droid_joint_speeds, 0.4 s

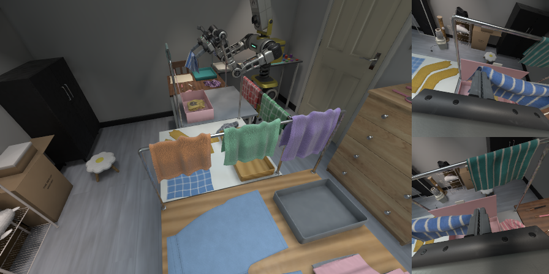R joints 69 -9 -28 85 -3 -100 29, 617 -29 1261, 84 -1 -54, -1 -100 0, 2. L joints 61 -12 5 98 -12 -100 -7, 617 189 1262, 84 0 -54, -1 -100 0, 2. Torso joints 485. Base. Camera 802 1453 1583, -12 -76 -64, -98 21 -6

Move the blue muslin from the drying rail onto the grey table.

[-0.25, 0.10, 0.03, 0.19, 0.07, -0.14, -0.04, 0.97, -0.23, 0.02, -0.17, 0.07, 0.02, -0.11, 0.17, 0.98, 0.002, 0.000, 0.000, 0.000]
